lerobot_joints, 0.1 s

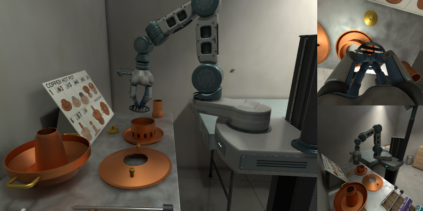R joints 30 -14 -3 130 0 47 104, 495 -169 962, 11 -4 -99, -51 -86 -2, 10, tips 0 -12 157, 14 0 157, 0 17 158, -14 0 157. Torso joints 590. Base. Camera 328 739 1223, 8 -96 -28, -100 -9 0
{"j1.pos": 29.9, "j2.pos": -13.6, "j3.pos": -2.8, "j4.pos": 129.6, "j5.pos": 0.3, "j6.pos": 46.7, "j7.pos": 104.3, "grip.pos": 6, "thumb_x.pos": 0.0, "thumb_y.pos": -11.9, "thumb_z.pos": 157.3, "index_x.pos": 14.4, "index_y.pos": 0.0, "index_z.pos": 157.2, "middle_x.pos": 0.0, "middle_y.pos": 16.9, "middle_z.pos": 157.9, "ring_x.pos": -14.0, "ring_y.pos": 0.0, "ring_z.pos": 157.4, "t1.pos": 589.8, "forward.pos": 0.0, "left.pos": 0.0, "turn_left.pos": 0.0}

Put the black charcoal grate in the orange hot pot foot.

{"j1.pos": 27.0, "j2.pos": -17.9, "j3.pos": -9.0, "j4.pos": 137.6, "j5.pos": 1.7, "j6.pos": 43.7, "j7.pos": 110.6, "grip.pos": 0, "thumb_x.pos": 0.0, "thumb_y.pos": 0.3, "thumb_z.pos": 150.5, "index_x.pos": -2.6, "index_y.pos": 2.0, "index_z.pos": 148.1, "middle_x.pos": 1.0, "middle_y.pos": -3.1, "middle_z.pos": 146.9, "ring_x.pos": 4.0, "ring_y.pos": 2.0, "ring_z.pos": 147.4, "t1.pos": 590.4, "forward.pos": -0.1, "left.pos": 0.0, "turn_left.pos": 0.0}
